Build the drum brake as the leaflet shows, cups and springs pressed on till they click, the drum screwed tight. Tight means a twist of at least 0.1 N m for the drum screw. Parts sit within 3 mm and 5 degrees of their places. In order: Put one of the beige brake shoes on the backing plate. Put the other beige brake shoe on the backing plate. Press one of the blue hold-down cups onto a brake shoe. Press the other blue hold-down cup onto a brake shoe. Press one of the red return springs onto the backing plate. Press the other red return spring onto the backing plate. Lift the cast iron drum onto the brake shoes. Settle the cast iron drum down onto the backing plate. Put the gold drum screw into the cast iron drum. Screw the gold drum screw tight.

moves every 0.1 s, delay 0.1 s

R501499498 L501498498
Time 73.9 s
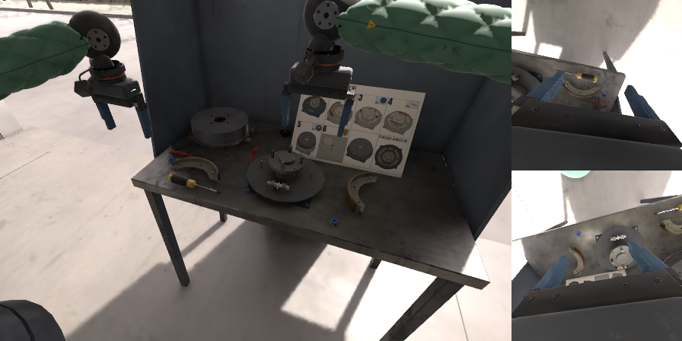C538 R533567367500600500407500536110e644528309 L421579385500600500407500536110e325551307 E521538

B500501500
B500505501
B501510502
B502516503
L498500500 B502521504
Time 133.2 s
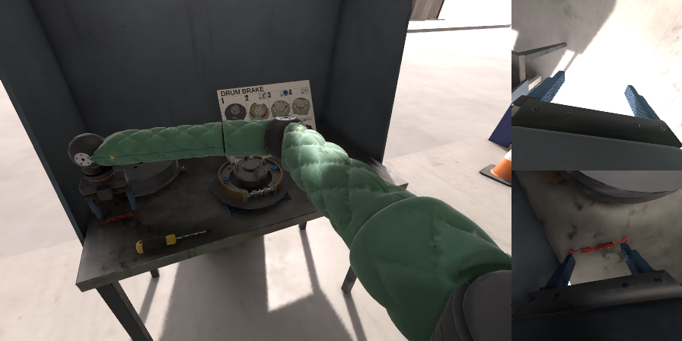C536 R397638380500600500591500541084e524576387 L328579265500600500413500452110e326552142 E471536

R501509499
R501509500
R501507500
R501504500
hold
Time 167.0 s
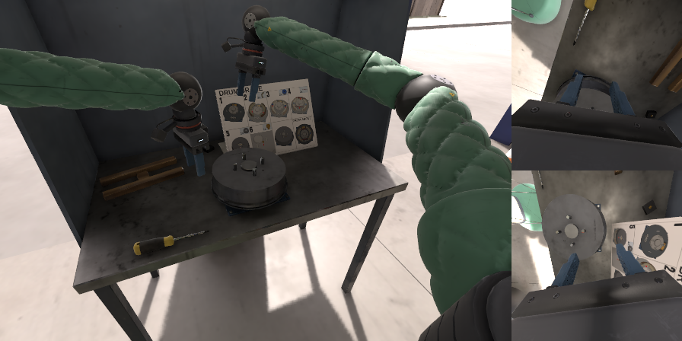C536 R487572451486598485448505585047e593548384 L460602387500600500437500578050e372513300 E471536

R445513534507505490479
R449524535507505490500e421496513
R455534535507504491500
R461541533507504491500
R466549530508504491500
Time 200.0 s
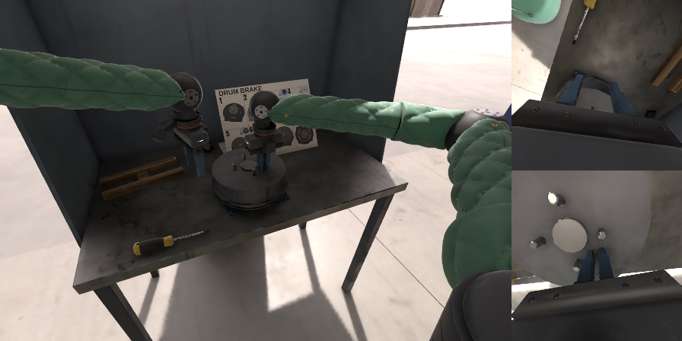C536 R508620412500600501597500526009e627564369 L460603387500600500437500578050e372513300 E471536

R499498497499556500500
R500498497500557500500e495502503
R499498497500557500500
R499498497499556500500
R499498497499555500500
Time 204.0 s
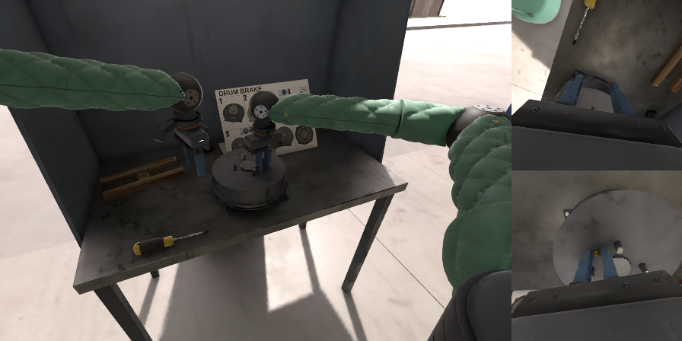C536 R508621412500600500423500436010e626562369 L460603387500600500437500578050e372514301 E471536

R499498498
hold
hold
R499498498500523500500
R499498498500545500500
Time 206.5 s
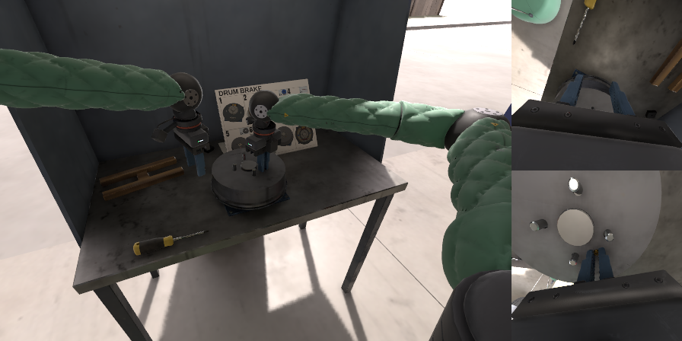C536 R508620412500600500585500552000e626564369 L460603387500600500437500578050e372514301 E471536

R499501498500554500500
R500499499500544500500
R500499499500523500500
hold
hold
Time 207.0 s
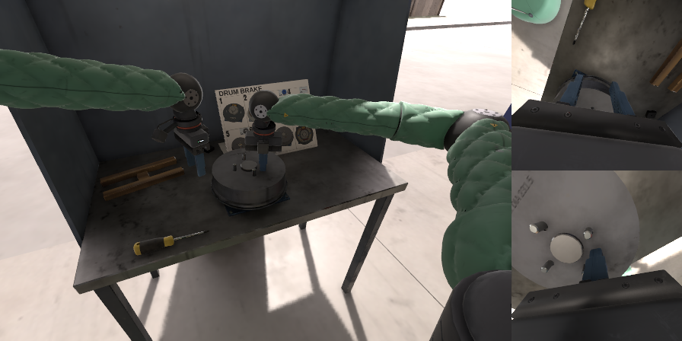C536 R508620412500600500600500494000e626565369 L460603388500600500437500578050e372514301 E471536

R500498499500518500500
R499498499500537500500
R499498499500545500500
R499498499500545500500
R500498499500543500500e495500503
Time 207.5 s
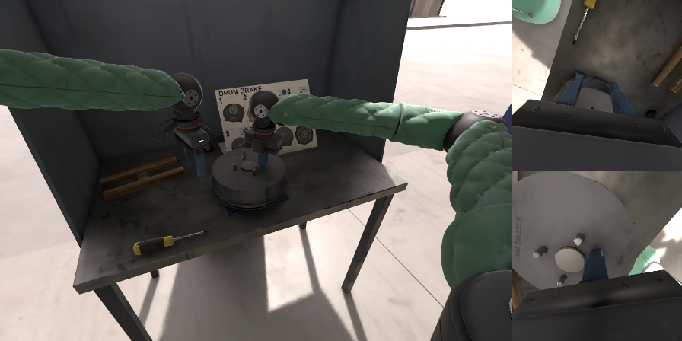C536 R507620412500600499579500439000e626566369 L460603387500600500437500578050e372514301 E471536

R499498499500541500500
R499498499500534500500
R500499499500525499500
R500498499500514499500
hold
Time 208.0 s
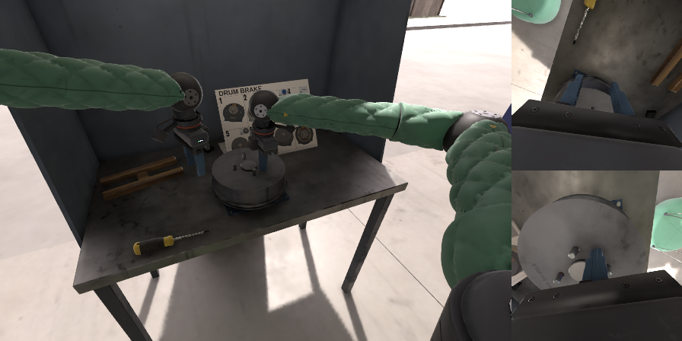C536 R507620413500600499536499407000e626565369 L460603387500600500437500578050e372514301 E471536

hold
R500498498500500500518
hold
hold
hold
R499499499501496500500
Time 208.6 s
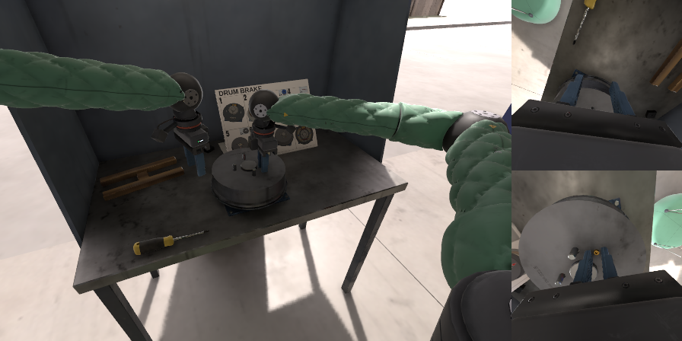C536 R507620412500600499535499406018e626565369 L460603387500600500437500578050e372514301 E471536

R499499499501477500500
R500498498500457500500
R500498498500448500500e495499503
R500498498500447500500
R500498498500447500500
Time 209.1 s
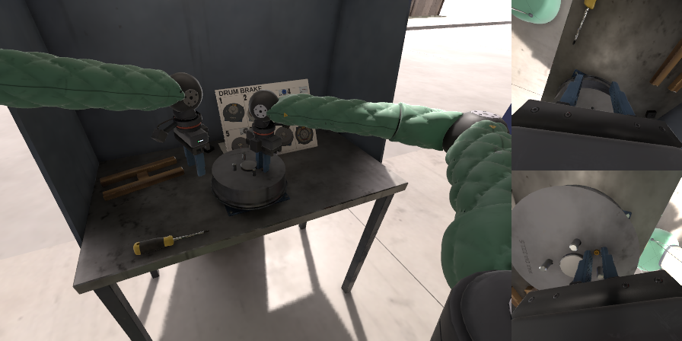C536 R507620412500600500583500445018e626565369 L460603387500600500437500578050e372514301 E471536

R500499498501446500500
R500499499501445500500e497500502
R500499499500446500500
R500499499500446500500
R500500499500446500500
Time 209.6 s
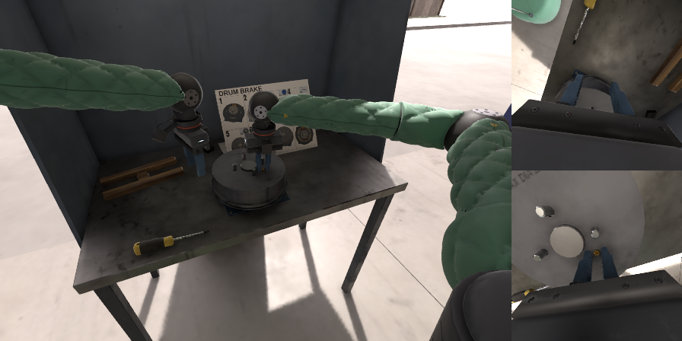C536 R508621412500600500591500540018e626565369 L460603387500600500437500578050e372514301 E471536

R500499499500446500500e497501502
R500498499500446500500
R500498499500445500500
R500499499500445500500e495501503
R499498499500447500482
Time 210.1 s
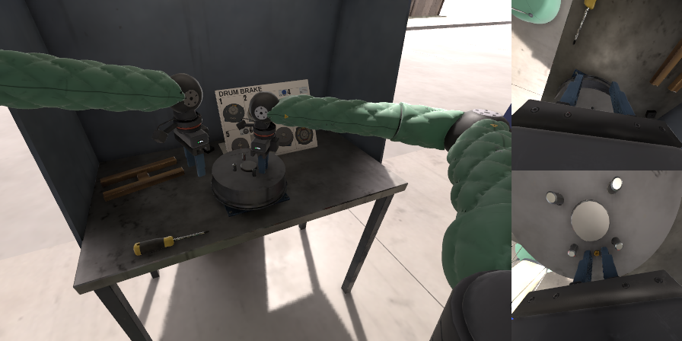C536 R508621412500600500514500599018e626564369 L460603387500600500437500578050e372514301 E471536

R500498498500460500500
R500498498500482500500
hold
R500498498500500500500
hold
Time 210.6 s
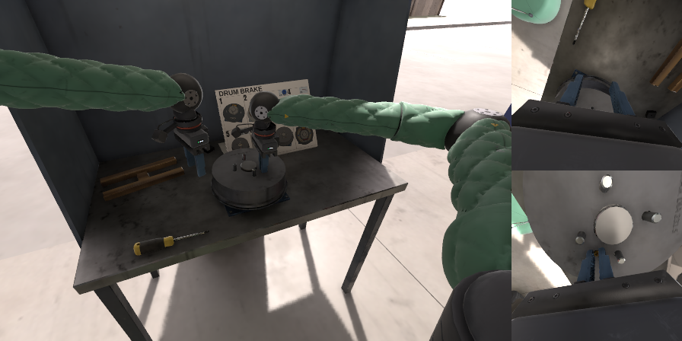C536 R508621412500600500468500595009e627564369 L460603387500600500437500578050e372514301 E471536

hold
R500498498500523500500
R500498498500547500500e495502503
R500498498500557500500
R500498498500557500500
R500498498500556500500e495502503
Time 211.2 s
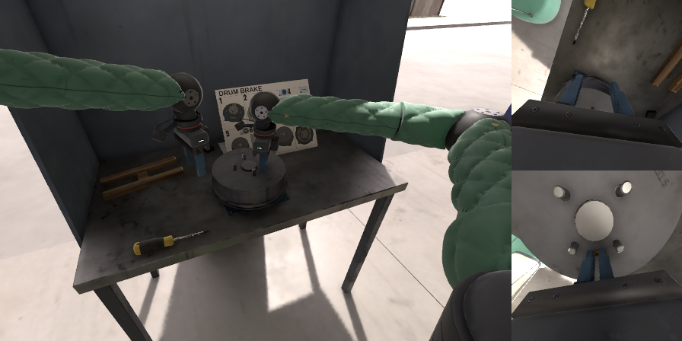C536 R508621412500600500542500591009e627565369 L460603387500600500437500578050e372514301 E471536

R500498498500556500500
R500498499500498500500
hold
hold
hold
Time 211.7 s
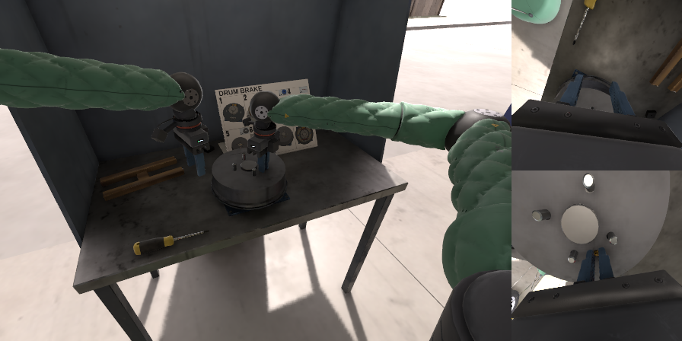C536 R508621412500600500559500581009e627565369 L460603387500600500437500578050e372514301 E471536

hold
R500498498500518500500
R499498498500537500500
R499498499500545500500
R499498499500545500500e495502503
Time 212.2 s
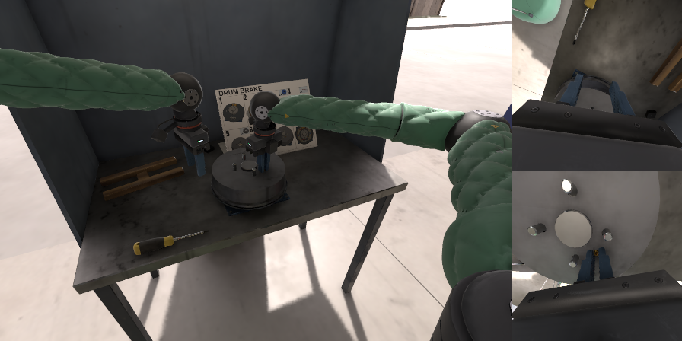C536 R508621412500600500587500550009e627565369 L460603387500600500437500578050e372514301 E471536

R499498499500544500500
R500498499501542500500
R500498498501534500500
R500498498500525500500
R500498499500514500500
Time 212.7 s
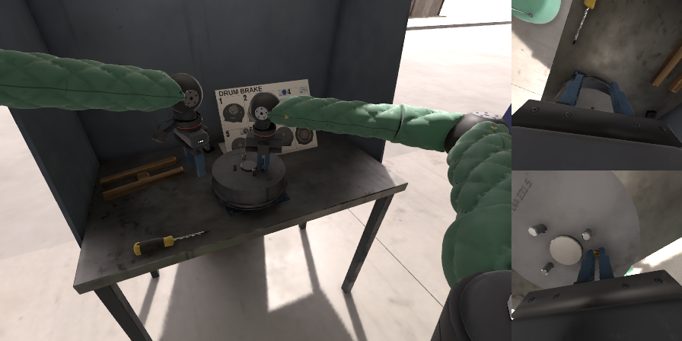C536 R508621412500600501599501485010e627566369 L460603387500600500437500578050e372514301 E471536

hold
hold
R500498499500500499510
hold
R500498499500500500500
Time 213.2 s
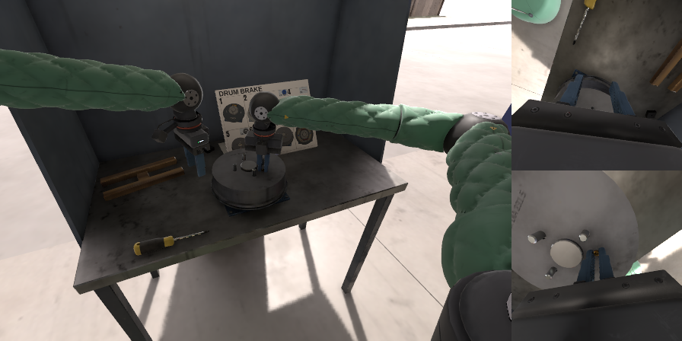C536 R508621412500600501598500480018e626566369 L460603387500600500437500578050e372514301 E471536

hold
R499497498e496498503
R499488498
R500478498
R506473495
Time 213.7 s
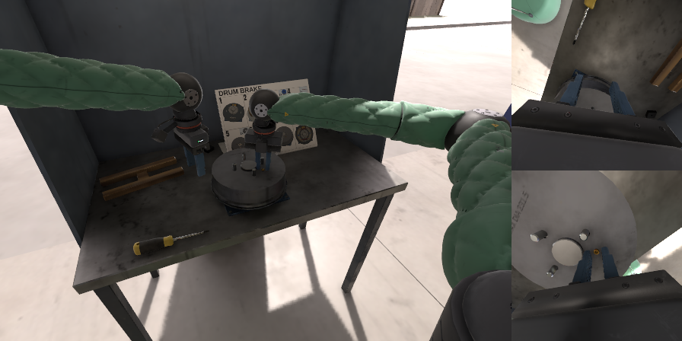C536 R508617412500600501598500480020e627564369 L460603387500600500437500578050e372514301 E471536

R514472490500500500530
R525468484
R535463478
R543462473499500499500
R546463472
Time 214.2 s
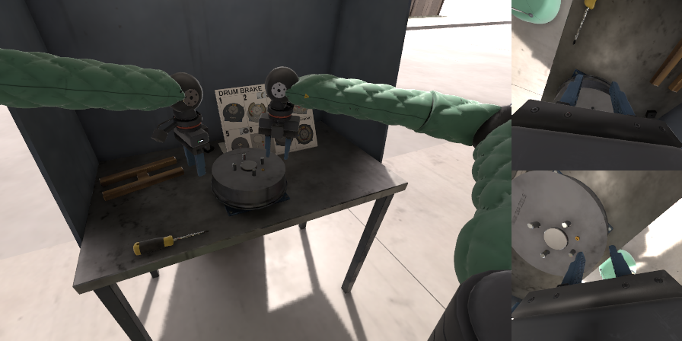C536 R523600404500600501598500480050e640558359 L460603387500600500437500578050e372514301 E471536

R545468472
R541474474
R533483479
R524492485
R513504491
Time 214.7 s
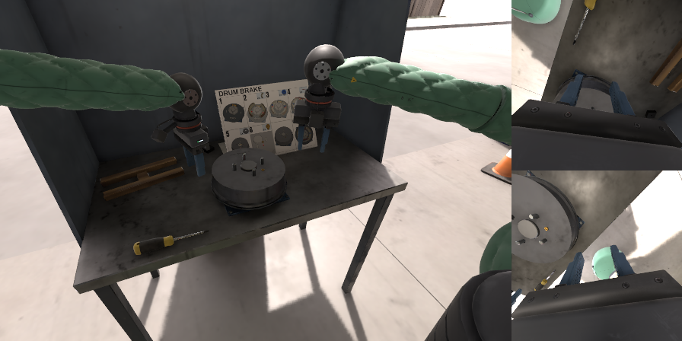C536 R542589393500600501598500480050e656555344 L459603388500600500437500578050e371514301 E471536

R505510496
R500507498
hold
R500499498
hold
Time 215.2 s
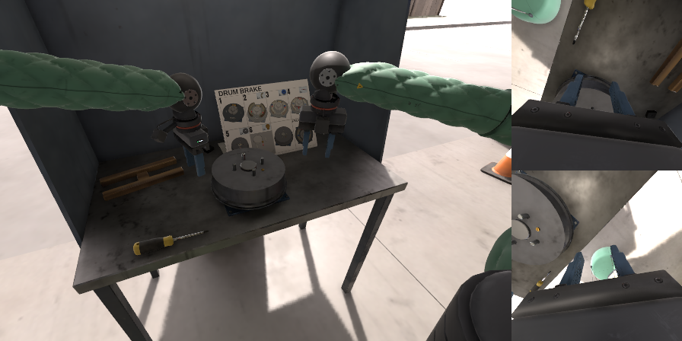C536 R543592392500600500598500480050e658555342 L459603388500600500437500578050e372514301 E471536

hold
hold
hold
hold
hold
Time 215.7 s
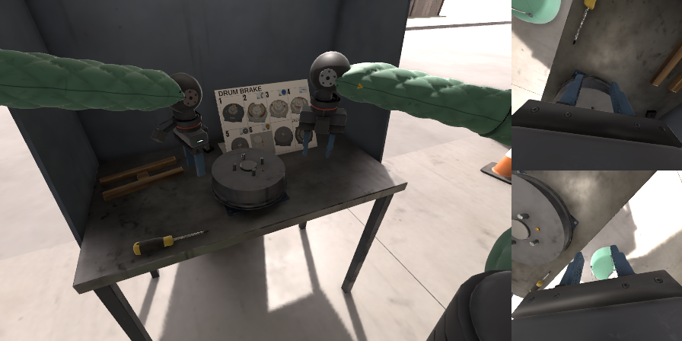C536 R543592392500600500598500480050e658556342 L459603388500600500437500578050e372514301 E471536

hold
hold
hold
